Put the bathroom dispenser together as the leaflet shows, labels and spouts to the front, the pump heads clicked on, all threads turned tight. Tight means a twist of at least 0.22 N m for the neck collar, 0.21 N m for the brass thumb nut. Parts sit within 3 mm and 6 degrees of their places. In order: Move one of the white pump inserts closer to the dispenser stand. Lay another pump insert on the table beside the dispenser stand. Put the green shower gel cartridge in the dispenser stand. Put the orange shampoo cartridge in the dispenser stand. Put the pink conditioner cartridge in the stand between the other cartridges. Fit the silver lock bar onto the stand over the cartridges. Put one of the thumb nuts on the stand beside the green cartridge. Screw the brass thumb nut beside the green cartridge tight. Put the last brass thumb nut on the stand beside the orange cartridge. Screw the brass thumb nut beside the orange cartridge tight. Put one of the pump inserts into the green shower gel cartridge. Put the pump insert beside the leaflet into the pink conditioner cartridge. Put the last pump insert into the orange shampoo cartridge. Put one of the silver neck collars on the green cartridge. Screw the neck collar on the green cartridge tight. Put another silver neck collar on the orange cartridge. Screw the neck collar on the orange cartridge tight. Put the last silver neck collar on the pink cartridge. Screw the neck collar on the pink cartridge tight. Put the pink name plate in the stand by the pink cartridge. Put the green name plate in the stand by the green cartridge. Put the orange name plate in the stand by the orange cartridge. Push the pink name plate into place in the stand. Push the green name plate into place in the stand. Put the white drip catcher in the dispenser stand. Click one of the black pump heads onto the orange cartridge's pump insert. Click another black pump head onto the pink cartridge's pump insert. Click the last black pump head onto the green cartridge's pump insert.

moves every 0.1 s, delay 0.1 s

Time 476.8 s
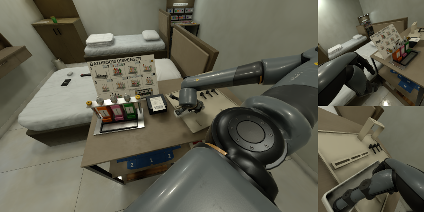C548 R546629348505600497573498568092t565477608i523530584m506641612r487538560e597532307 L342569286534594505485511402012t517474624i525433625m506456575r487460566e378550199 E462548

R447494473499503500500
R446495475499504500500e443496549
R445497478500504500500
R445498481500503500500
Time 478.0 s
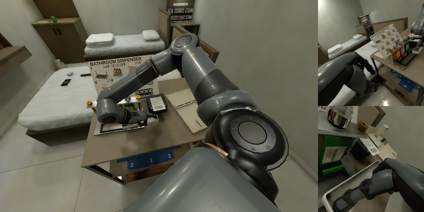C548 R472627327505600497583497556092t565477608i523530584m506641612r487538560e522539342 L343569286534594505485511402012t517474624i525433625m506456575r487460566e379550199 E462548

R443501503500503501500
R446501503500503501500e456504480
R458505504500502501500e462502480
R472509503500501501500
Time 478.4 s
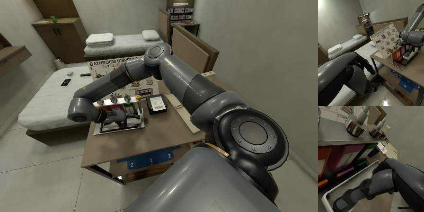C548 R448628327505600496586498552092t565477608i523530584m506641612r487538560e502543335 L343569286534594505485511402012t517474624i525433625m506456575r487460566e379549199 E462548

R487508503
R497504502
R500501501
hold
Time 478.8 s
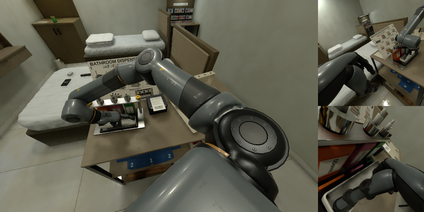C548 R442631328505600496586498551092t565477608i523530584m506641612r487538560e495545331 L342569286534594505485511402012t517474624i525433625m506456575r487460566e379550198 E462548

hold
R500506501503500499500
R500512502504500497500
R500509501
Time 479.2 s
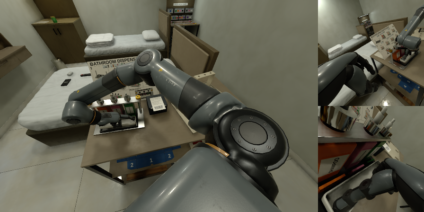C548 R442633328506600498586496551092t565477608i523530584m506641612r487538560e494546330 L342569286534594505485511402012t517474624i525433625m506456575r487460566e379550199 E462548

hold
hold
hold
hold
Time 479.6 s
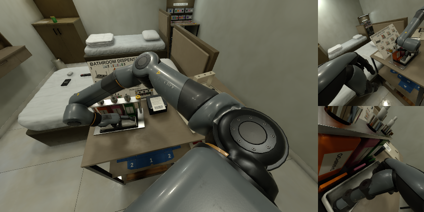C548 R442634329507600499586494551092t565477608i523530584m506641612r487538560e492548329 L343569286534594505485511402012t517474624i525433625m506456575r487460566e379550199 E462548

hold
R500504500
R501508500
R501510500
R500509499
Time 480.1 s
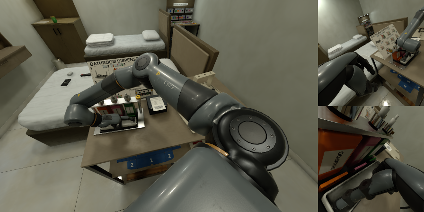C548 R442636329507600499586494551092t565477608i523530584m506641612r487538560e492549329 L343569286534594505485511402012t517474624i525433625m506456575r487460566e379550199 E462548

R500505499
hold
hold
Rt502497498i500501499m500494504
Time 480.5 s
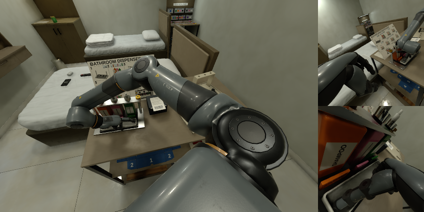C548 R442638329507600499586494551092t565477608i523530584m506641612r487538560e492550329 L343569286534594505485511402012t517474624i525433625m506456575r487460566e379550199 E462548

Rt502502501
Ri500501499
Ri500500498m500497502
Ri500500498
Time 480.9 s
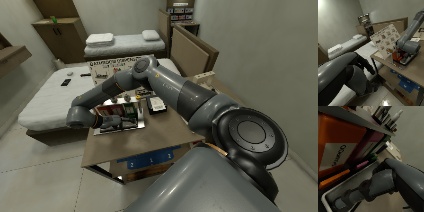C548 R442638329507600499586494551087t567479609i523531582m506635616r487538560e492550329 L343569286534594505485511402012t517474624i525433625m506456575r487460566e379550199 E462548

Ri500500498
Ri500501498
hold
Ri500501498
Ri500501498
hold
Ri500501498
R501499500i500501498
R500492500
R500485500i500501498
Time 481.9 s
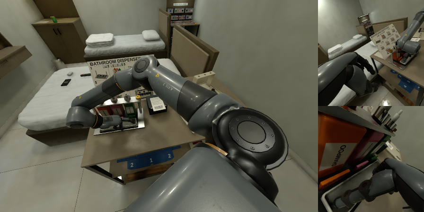C548 R442638329507600499586494551088t567479609i524533577m506634617r487538560e492550329 L343569286534594505485511402012t517474624i525433625m506456575r487460566e379550199 E462548

R500483500i500501498
R500485500
R501491500i500501498
hold
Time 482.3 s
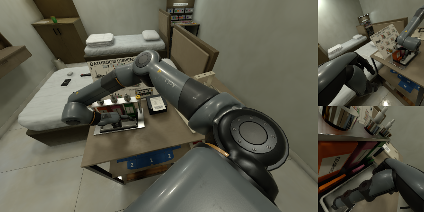C548 R442632329507600499586494551088t567479609i524534574m506634617r487538560e493546330 L342569286534594505485511402012t517474624i525433625m506456575r487460566e379550199 E462548

R500500500i500501498
Ri500501498
Rt483503508i500501514m500477508r500501506
Rt456508513i500516542m500472508
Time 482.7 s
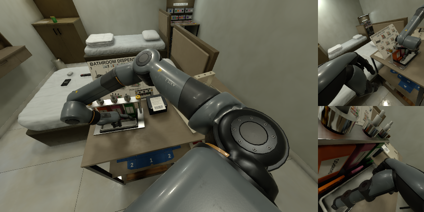C548 R442631329507600499586494551089t566479609i524535572m506634617r487538560e493546330 L343569286534594505485511402012t517474624i525433625m506456575r487460566e379550199 E462548

Rt458507512i503551553m500477506
Ri505563537r500502503
Rt490502501i504551513
Rt493502500i503526498
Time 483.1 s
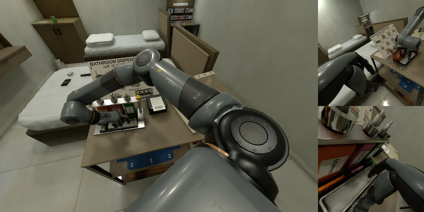C548 R442631329507600499586494551095t523486622i527586627m506608625r487539566e493546330 L343569286534594505485511402012t517474624i525433625m506456575r487460566e379550199 E462548

Ri501510498
Rt496500500i501508498
hold
hold
hold
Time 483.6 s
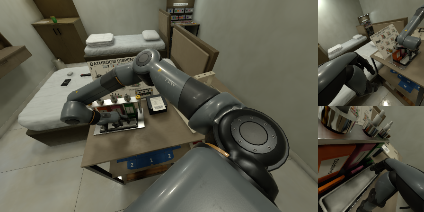C548 R442631329507600499586494551096t517487622i529605624m506607625r487540567e493546330 L343569286534594505485511402012t517474624i525433625m506456575r487460566e379550199 E462548

R512495502501499500500t500503501i500497501m500497500
R525490504t499508502i499492501m500491500
R540488507501498501500t499511502i499489501m500488500
R551488508501497501500t500510501i499490499m500488500
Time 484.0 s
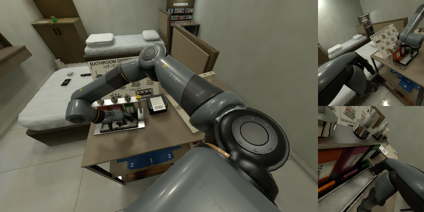C548 R450628330507600500585494552092t517491623i528598626m506602625r487540567e498543332 L343569286534594505485511402012t517474624i525433625m506456575r487460566e379550199 E462548

R556488509501497500500t500512500m500488500
R557488509500497500500t500510500i500495499m500488500
R558488509501496500500t500510500i499491500m500488500
R558488509501496500500t500511500i499487500m500488500
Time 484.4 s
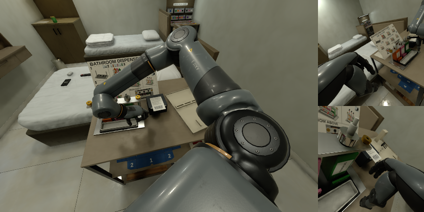C548 R474623334505600502582495557066t517505624i527589625m506587625r487540567e519534340 L343569286534594505485511402012t517474624i525433625m506456575r487460566e379550199 E462548

R558489511501497499500t500510500i499489500m500493500e557482498
R557491513501497499500t500509500i500495500m500495500e559485493
R557494516501497500500t500502500i500496500m500496500e563491488
R557496518501497500500t500502500m500497500
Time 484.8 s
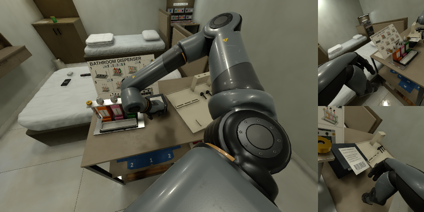C548 R499618339504600503579495561045t517516624i526577625m506577625r487540567e545526340 L343568286534594505485511402012t517474624i525433625m506456575r487460566e379550199 E462548

R556499520501497500500m500499500
R555501522501497500500t500507499i500496499m500497499r500500498
R554503524502497500500t500501500i500499500m500499500r500500499
R554505526502497500500t500501500i500501500m500500501r500500501
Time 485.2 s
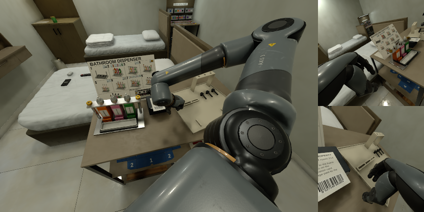C548 R523619348503600505576495565038t517519624i526574624m506574624r487540566e575527328 L342569286534594505485511402012t517474624i525433625m506456575r487460566e378550199 E462548

R554505527501497500500m500501500r500500501
R553505527501497500500i500501500m500501500e540517450
R551505529502497500500e530515455
R550505531502497500500e521510462
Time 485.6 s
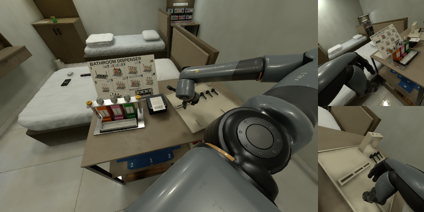C548 R547621360502600506573495569040t517519624i526575625m506575624r487540567e597533307 L342568286534594505485511402012t517474624i525433625m506456575r487460566e378549199 E462548

R549505533501497500500e512500473
R549505535501496500500e505496484
R546504538502496501500e502497492
R544503539502497501500e500499499
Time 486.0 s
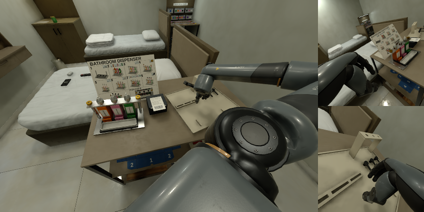C548 R568623375501600507568494573040t517519624i526575625m506575625r487540567e604535295 L343569286534594505485511402012t517474624i525433625m506456575r487460566e379550199 E462548

R543503540502497501500e497499507
R542503542502497501500e495498513
R541504542501497501500e492499520
R540503542501497501500e488496525
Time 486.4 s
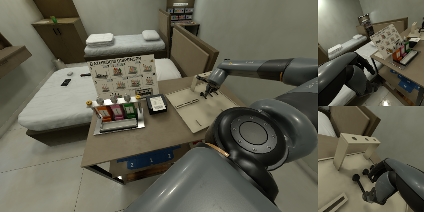C548 R587625393499600509565494576040t517519624i526575625m506575625r487540567e603534297 L342568286534594505485511402012t517474624i525433625m506456575r487460566e379550199 E462548

R538502541502497501500e484494530
R534502538502497501500e483497530
R526502529502498500500e485500525
R518501520502499500500
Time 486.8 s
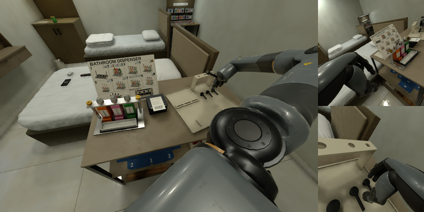C548 R604626409498600509561494579040t517519624i526575625m506575625r487540567e597533308 L342569286534594505485511402012t517474624i525433625m506456575r487460566e379550199 E462548

R508500511
hold
R499500501
hold
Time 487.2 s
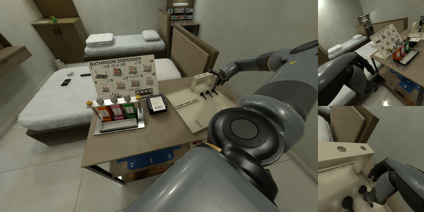C548 R607627413498599511561493579040t517519624i526575625m506575625r487540567e594533313 L342569286534594505485511402012t517474624i525433625m506456575r487460566e379550199 E462548

hold
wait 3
R499499500
hold
hold
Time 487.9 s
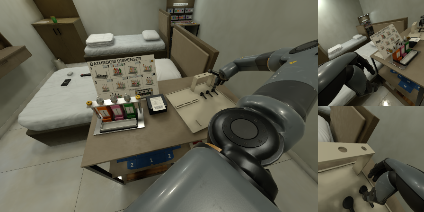C548 R607627413498599511561493579040t517519624i526575625m506575625r487540567e594533313 L342569286534594505485511402012t517474624i525433625m506456575r487460566e379550199 E462548

hold
R500508499500498501500
R500515499500496502500
R500516500500497502500
R501514500500498502500
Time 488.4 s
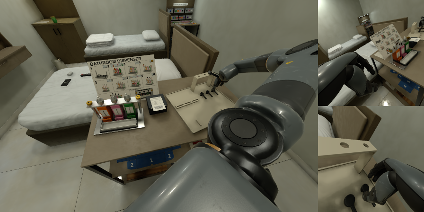C548 R607630413496599511559494581040t517519624i526575625m506575625r487540567e593534315 L343569286534594505485511402012t517474624i525433625m506456575r487460566e379550199 E462548

R501512500
R500511499500500500500
hold
R501502500
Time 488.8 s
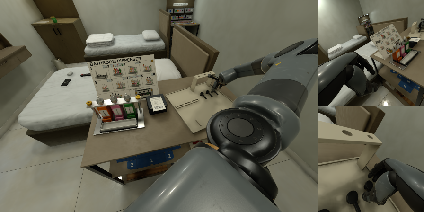C548 R606636413494599510557495582040t517519624i526575625m506575625r487540567e591535318 L342569286534594505485511402012t517474624i525433625m506456575r487460566e378550199 E462548

hold
hold
Rt500503500i500498500m500497500
Rt500506500i500495500m500495500
hold
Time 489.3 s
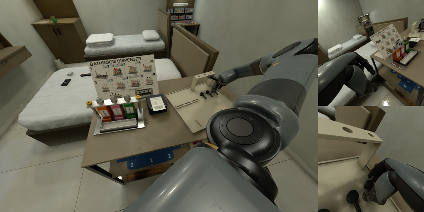C548 R607636413494599510557495582039t517519624i526575625m506575625r487540567e591536318 L342569286534594505485511402012t517474624i525433625m506456575r487460566e378550199 E462548

Rt500505500i500495500m500495500
Rt500505500i500495500m500495500
Rm500495500
Rt500504500i500495500m500495500
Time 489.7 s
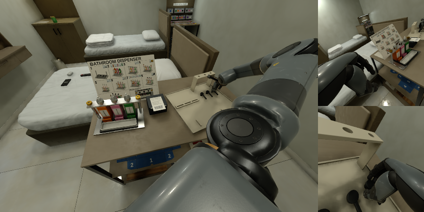C548 R607636413494599510557495582026t517526624i526569625m506568625r487540567e591536318 L342569286534594505485511402012t517474624i525433625m506456575r487460566e379550199 E462548

Rt500505500i500495500m500495500
Rt500505500i500501500m500495500
Rt500500499i500501500m500498500
Rt501515495i499492497m500494497r500500499
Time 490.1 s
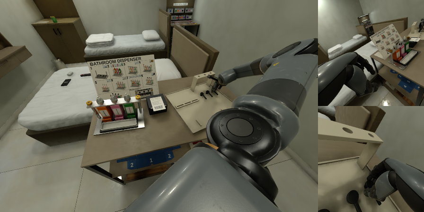C548 R607636413494599510557495582020t517529624i525566625m506563625r487540567e591536318 L343569286534594505485511402012t517474624i525433625m506456575r487460566e379550199 E462548

Rt503526490i499485496m500489494r500500497
R499499500t502524492i499487497m500489495
R499495500t503526491i499486496m500488495r500500497
R500490499r500500497
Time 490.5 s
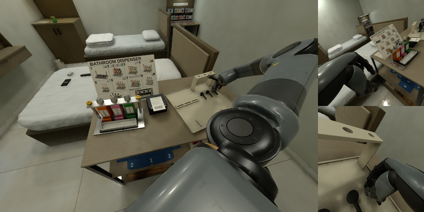C548 R607636413494599510557495582016t517531623i525565625m506562624r487540564e591536318 L342569286534594505485511402012t517474624i525433625m506456575r487460566e378550199 E462548

R499488499r500500497
R497488499t503525490r500500497
R493488498
R487486495499501500500i499485495r500501497
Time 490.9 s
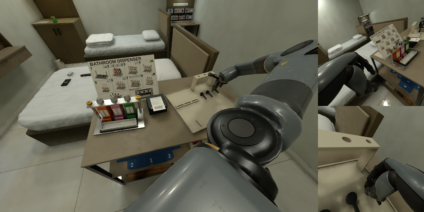C548 R606631413494599510557495582016t517531623i525565625m506562624r487540561e593534315 L342569286534594505485511402012t517474624i525433625m506456575r487460566e378550199 E462548

R474483491
R462479487499502500500t504527490i499484495m500487494r500501498
R454474485499502499500r500501498
R450472483499502499500t504530487i499482494m500485493
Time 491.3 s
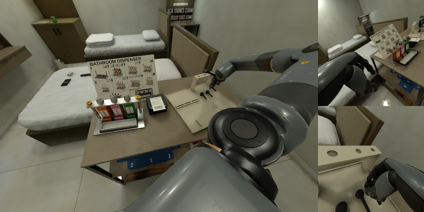C548 R595624409494599510559496581016t517531623i525565625m506562624r487541558e596532309 L342569286534594505485511402012t517474624i525433625m506456575r487460566e378550199 E462548

R449473483499503500500t505533485i498481493m500484492r500501499
R448474483498503500500t505535483i498480492m500483491
R448474483498502500500
R447475482498502500500t505534484
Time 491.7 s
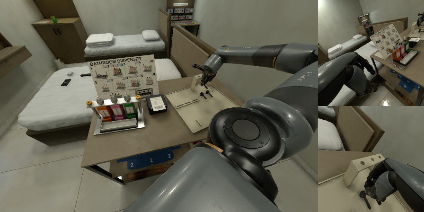C548 R573612402496599509562495578015t517532623i525565625m506562624r486542557e598530304 L342569286534594505485511402012t517474624i525433625m506456575r487460566e379550199 E462548

R446477482498502500500
R445479482498502500500
R444483481498502500500
R444486481498502500500
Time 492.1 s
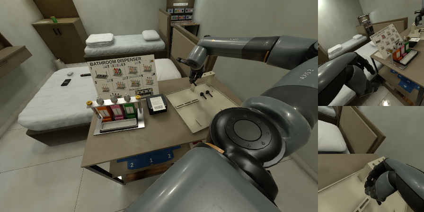C548 R550601394496600508565496576015t516532623i525565625m506562624r486543557e596529308 L343569286534594505485511402012t517474624i525433625m506456575r487460566e379550199 E462548

R443488481498502499500
R443491481498502499500
R443493481499502500500e467497531
R443495481499503500500e462494530
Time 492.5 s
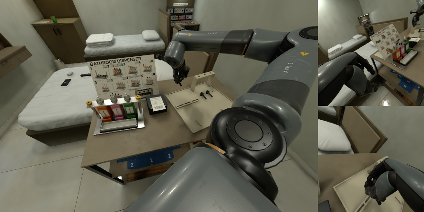C548 R525596385498600506567497574015t516532623i525565625m506562624r486543557e586529321 L343569286534594505485511402012t517474624i525433625m506456575r487460566e378550199 E462548

R443495482499503500500e456494529
R443496481498502500500e453495526
R443495481499502500500
R444495481499502500500
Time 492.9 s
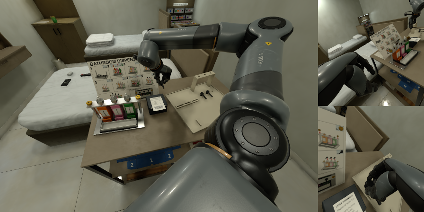C548 R500593377498600505570497571015t516532623i525565625m506562624r486543557e567527333 L343569286534594505485511402012t517474624i525433625m506456575r487460566e379550199 E462548

R444495481499502500500
R443494482499502500500
R443493481499502500500e443496504
R443493480499502500500e441486495
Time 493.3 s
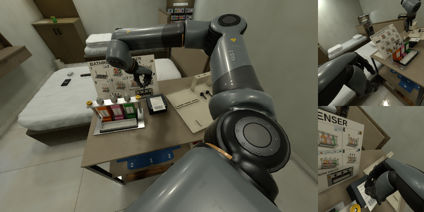C548 R475591369499600504573498568015t516532623i525565625m506562624r486543557e543527340 L342569286534594505485511402012t517474624i525433625m506456575r487460566e379550199 E462548

R444493481499502500500e440483488
R444492481499502500500e441487483
R444492481499502500500e443494479
R444493481499502501500e444499475
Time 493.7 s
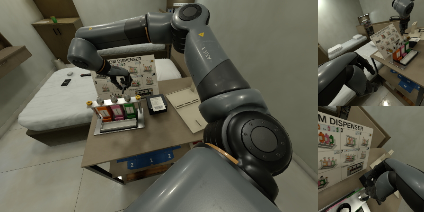C548 R450588360500600503575498566015t516532623i525565625m506562624r486543557e517521335 L343569286534594505485511402012t517474624i525433625m506456575r487460566e379550199 E462548

R446493482499502501500e446504472
R450494483500502500500e450511471
R462500487500501500500
R477507492
